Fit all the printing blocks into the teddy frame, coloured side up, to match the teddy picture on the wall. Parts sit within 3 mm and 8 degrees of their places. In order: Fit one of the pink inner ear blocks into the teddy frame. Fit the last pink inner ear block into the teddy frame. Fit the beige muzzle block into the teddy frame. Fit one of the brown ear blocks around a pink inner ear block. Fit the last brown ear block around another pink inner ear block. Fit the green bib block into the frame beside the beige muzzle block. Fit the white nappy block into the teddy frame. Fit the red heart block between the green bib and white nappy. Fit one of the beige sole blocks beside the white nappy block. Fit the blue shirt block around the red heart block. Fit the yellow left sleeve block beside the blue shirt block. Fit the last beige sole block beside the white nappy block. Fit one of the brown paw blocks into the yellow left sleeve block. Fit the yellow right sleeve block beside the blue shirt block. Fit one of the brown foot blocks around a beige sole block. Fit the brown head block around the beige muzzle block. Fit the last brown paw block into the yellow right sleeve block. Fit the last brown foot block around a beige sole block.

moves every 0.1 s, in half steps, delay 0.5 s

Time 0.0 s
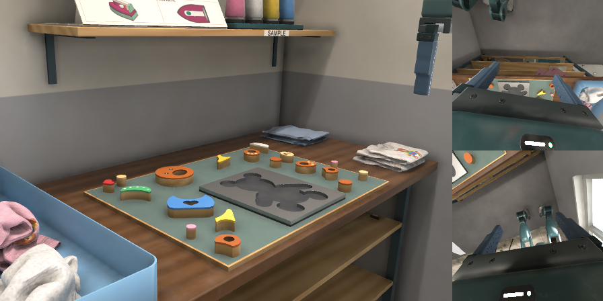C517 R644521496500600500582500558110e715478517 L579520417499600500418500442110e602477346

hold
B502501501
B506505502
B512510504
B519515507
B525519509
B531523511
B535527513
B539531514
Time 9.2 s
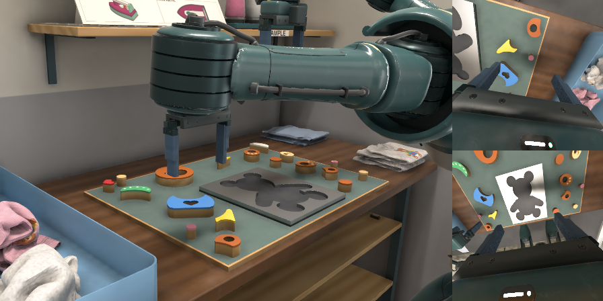C517 R528521502500600500568500573100e593478538 L486562442500600500432500427102e488511368

R590618588499514498500 L493560496
R589616584500514500479 L494552495500500500475
R592618586500514500500 L497544497
R587616585500514500490 L498534499e497502505
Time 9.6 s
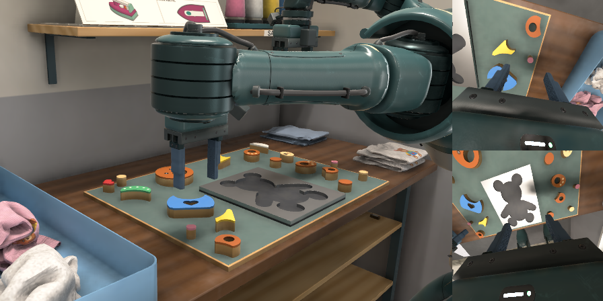C517 R538535513500600501572500569067e602483547 L485570441500600500431500428067e488513367

R581606578500512500500 Le499496502
R567588566499510498500 L500504500
R549570546501508498500
R529550527502506499500 L500500500
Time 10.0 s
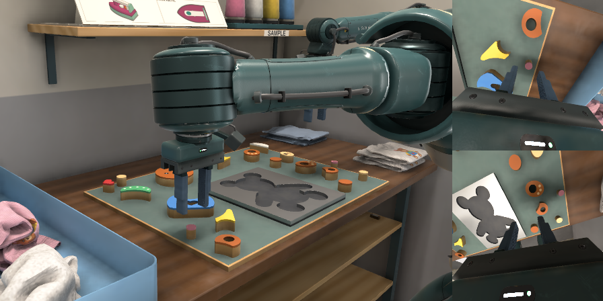C517 R559563534500600500580500560035e629500561 L483583440500600500431500428032e488516367

R512524511
hold
R498500501
hold
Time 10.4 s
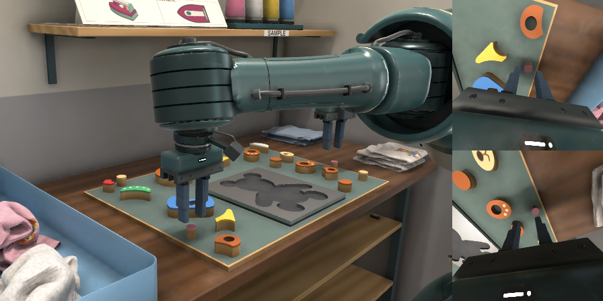C517 R574583548500600500584500554031e645510562 L483586440500600500431500428031e488516367

R498502501
R499512502e496494501
R499522502e496502501
R500524500e496508501
R500522500e496508501
R500516500
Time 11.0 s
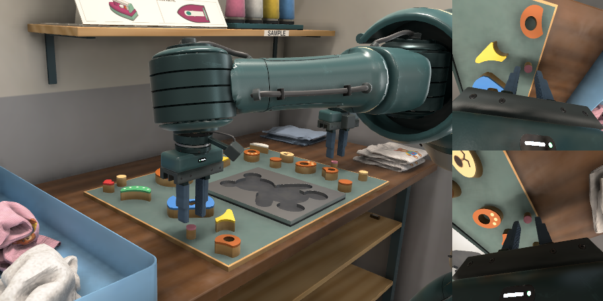C517 R575586549500600500585500553031e647511562 L483586440500600500431500428031e488516367

R500512500
R500506500
hold
hold
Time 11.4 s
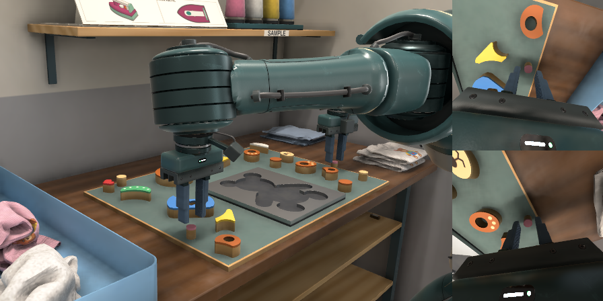C517 R575590550500600500585500553031e646512562 L483586440500600500431500428031e488516367

R500500500501500502484
hold
hold
hold
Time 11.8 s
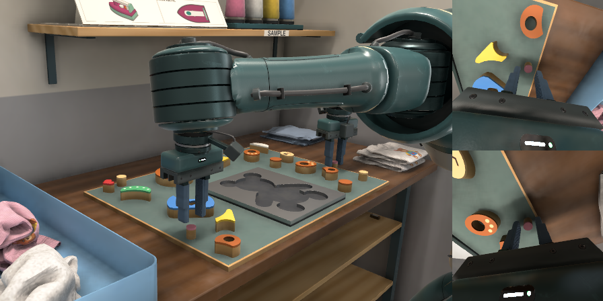C517 R575593550500600500585500553031e645513562 L483586440500600500431500428031e488516367

hold
R500498500
R500496500500500500497
R500486500
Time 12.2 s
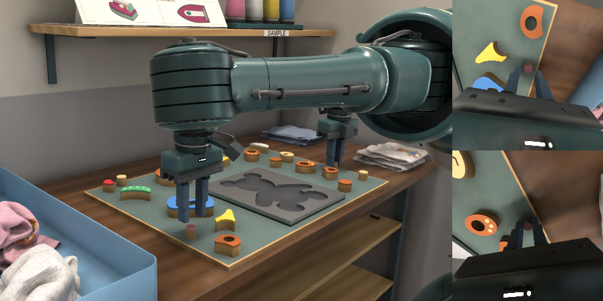C517 R575593550499600500585501553018e645513562 L483586440500600500431500428031e488516367

R500474500
R498458499
R490454495
R471468488
R453486480
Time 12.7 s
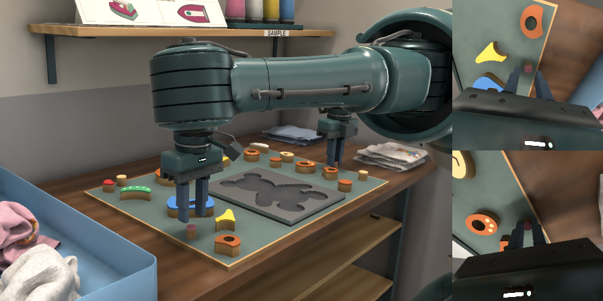C517 R575592550499600500585500553017e645513562 L483586440500600500431500428031e488516367

R429496471
R414498461e404492499
R404500455
R399500454
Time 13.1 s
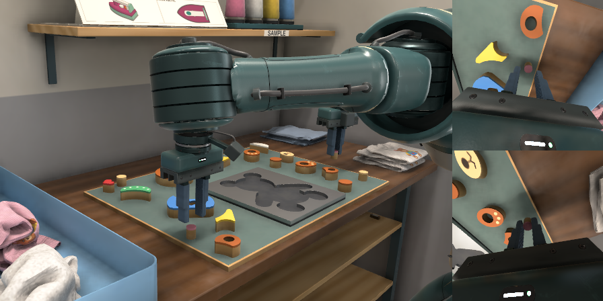C517 R572583548499600500585501553017e644509562 L483586440500600500431500428031e488516367

R400502456500500500500
R400500456
R400500456
R402500456
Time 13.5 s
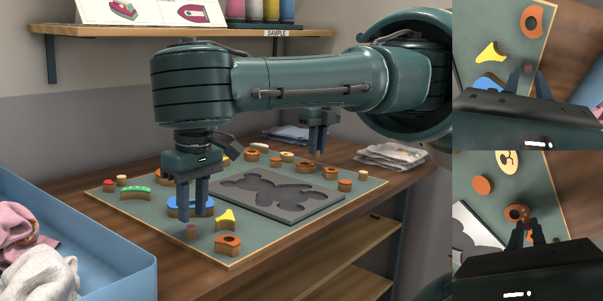C517 R558583542500600500585500553017e631509562 L483586440500600500431500428031e488516367

R411500459
R426502467
R448502478
R469504486
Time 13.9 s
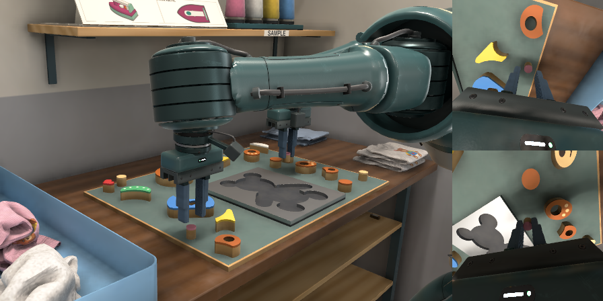C517 R536583532500600500585500553017e608510557 L483586440500600500431500428031e488516367

R486502494
hold
R501500502
hold
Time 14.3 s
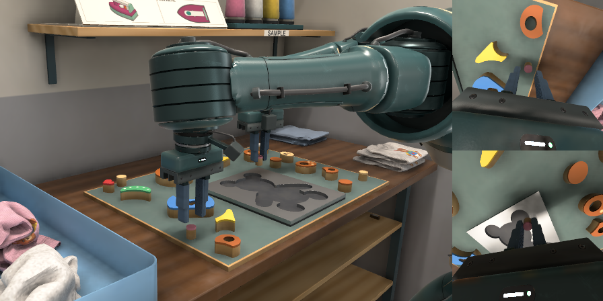C517 R519583524500600500585500553017e590512547 L483586440500600500431500428031e488516367

hold
R500502500 L500502500
R500514500e499498498 L498510499
R501526498 L496518499502500499500
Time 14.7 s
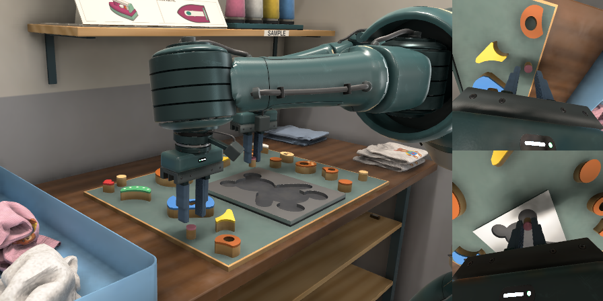C517 R516583522500600500585500553017e586513544 L483586440500600500431500428031e488516367

R501526498 L498520499
R500520500 L500518500
R501518502 L500516500
R500516500 L500514500
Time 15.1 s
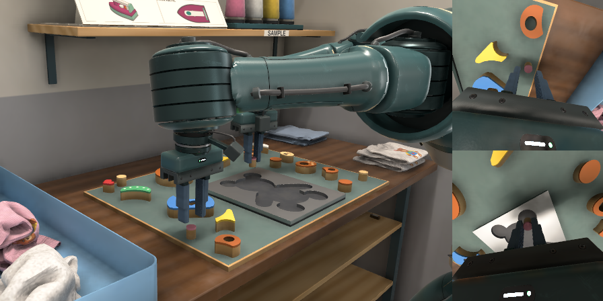C517 R516585523500600500585500553017e586513544 L483586440500600500431500428031e488516367

R500512500 L500512500
R500510500500500500506 L500508500500500500484
L500504500
L500502500
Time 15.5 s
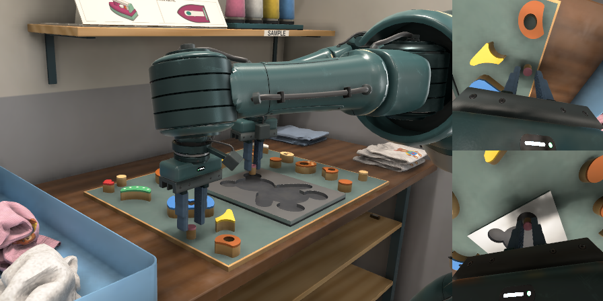C517 R516589522500600500585500553017e586515544 L483590440500600501431501428031e488517367

hold
hold
hold
R500498500 L500498500500500500497
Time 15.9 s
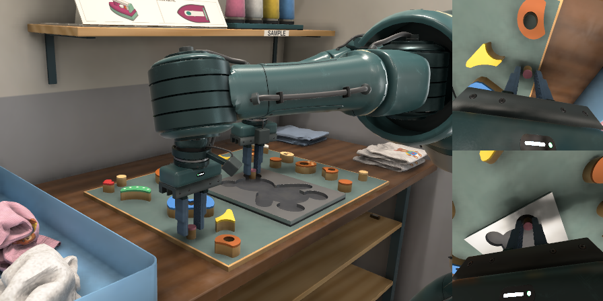C517 R516592522500600500585500553023e586516543 L483592440500600501431501427025e488518368

R500490500 L500488500
R500482500 L500474500
R502472501 L501458502
R507468508500500500514 L501452510
R516476527 L508466527
R527490544500502500521 L515482550
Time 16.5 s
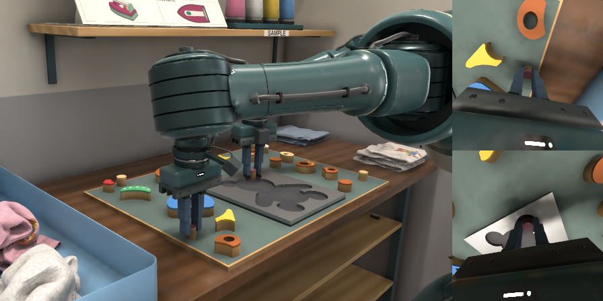C517 R516591522500600500585500553023e586516543 L483592440500600501431501428017e488518368

R542498567500504500500 L522496575e472494575
R556500586500504500500 L526500595e470492596
R564500598500506500500 L529500606
R567502599 L532502609
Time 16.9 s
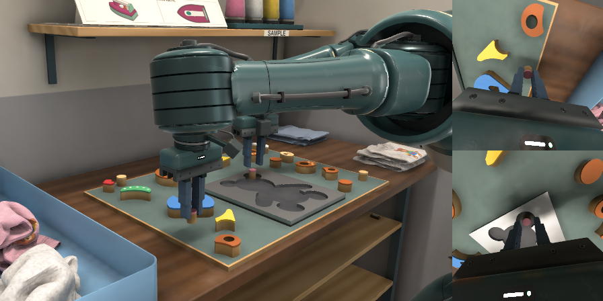C517 R518585525500600500585500553036e588513545 L483583443500600501431501428017e488516369

R563500596500504500500 L532502609
R562500592500506500500 L531500612
R549500575 L530498610
R537502556 L532500609
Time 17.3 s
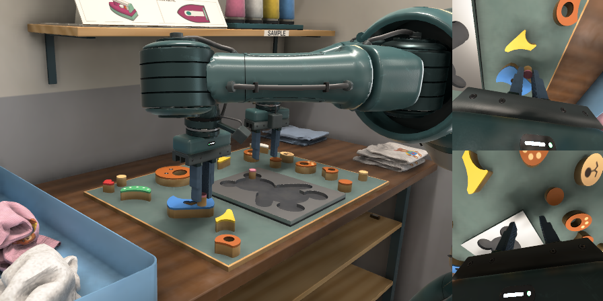C517 R529585542499600500587500550048e601512554 L488582462500600501431501428017e482515388

R522508533 L529502600
R511514516 L525502584
R501510504502502499500 L515502558
R500504500 L508504535
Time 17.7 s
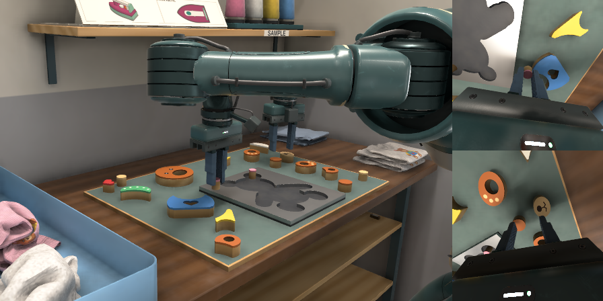C517 R540585559499600500588501547048e612512558 L494582482500600500431500427017e481516407

R499500498500500500500 L503504518
Le502490508
Re496494499 L500500500
hold
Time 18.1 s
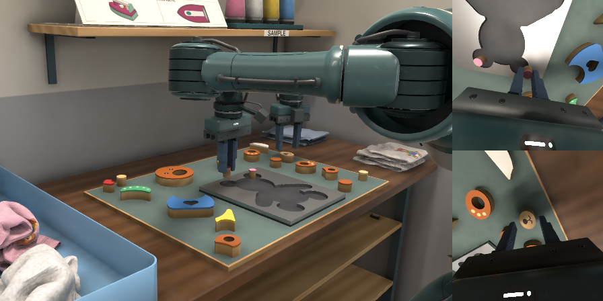C517 R544587566499600500588501547048e617513560 L499583502500600500431500428017e485518428

hold
hold
hold
R500508500500498500500 L498512501
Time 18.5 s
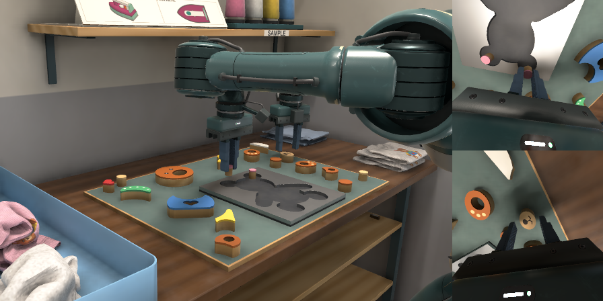C517 R544587566499600500589500546048e617513560 L500583506500600501431501428017e487517433

R502516499499496498500 L494524500
R502520499 L496528499
R500516500 L500522500
R500514500 L500518500
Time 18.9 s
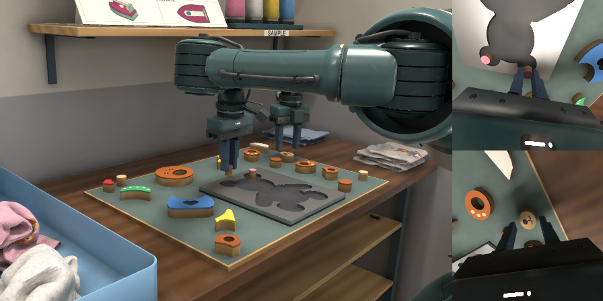C517 R544587566499600500589500547048e617513560 L500583506500600501431501428017e487517433

R500514500 L500516500
R500512500 L500512500
R500508500500500500484 L500508500500500500506
L500504500
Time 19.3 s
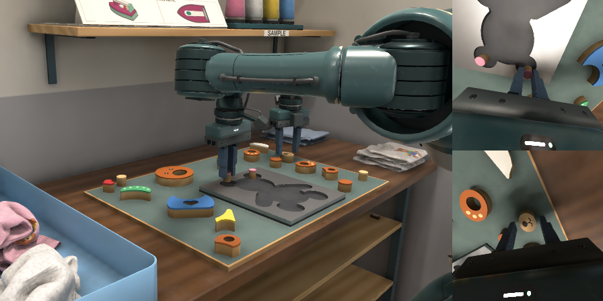C517 R544590565500600500588500548048e616514560 L499588506500600501431501428017e487519433

hold
hold
R500500500501500502497
hold
